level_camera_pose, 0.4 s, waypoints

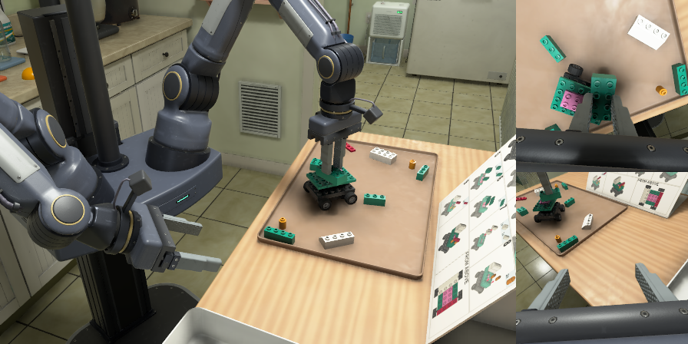R -96 478 578, 79 50 35, 40 0 -92, 87. L 153 492 858, 0 100 0, -79 0 -62, 24. Base. Camera 609, -1 51 86, 100 1 0
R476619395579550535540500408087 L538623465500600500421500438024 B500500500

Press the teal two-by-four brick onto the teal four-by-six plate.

L533623474500600500407500463000
